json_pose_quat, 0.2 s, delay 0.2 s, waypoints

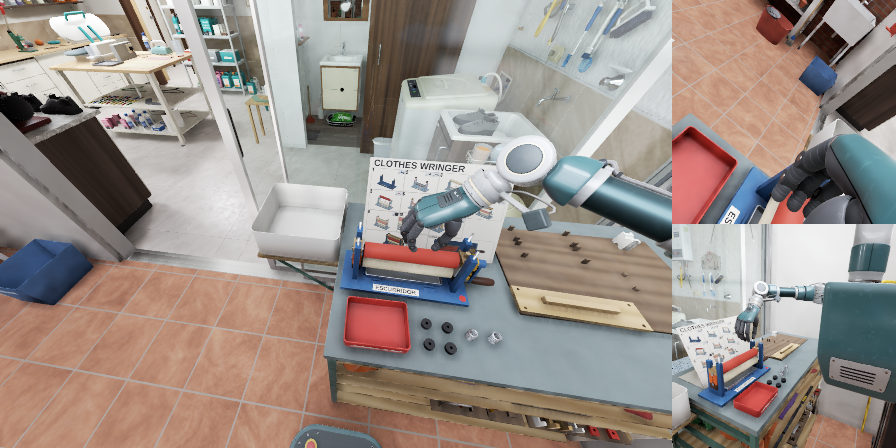R 469 -134 245, 0 1 -100, -7 100 1, 30, tips 15 24 125, 21 69 125, 3 70 125, -13 69 121, -28 72 109. Base. Camera 133 7 635, 69 10 -72, 14 -99 0
{"arm": {"position": [0.469, -0.134, 0.245], "rotation": [0.001, 0.037, -0.999, -0.004], "gripper": 0.030, "thumb": [0.015, 0.024, 0.125], "index": [0.021, 0.069, 0.125], "middle": [0.003, 0.070, 0.125], "ring": [-0.013, 0.069, 0.121], "little": [-0.028, 0.072, 0.109]}, "base": [0.000, 0.000, 0.000]}

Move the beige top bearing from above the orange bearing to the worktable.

{"arm": {"position": [0.515, -0.041, 0.244], "rotation": [-0.002, 0.012, -1.000, -0.006], "gripper": 0.031, "middle": [0.004, 0.070, 0.125]}}
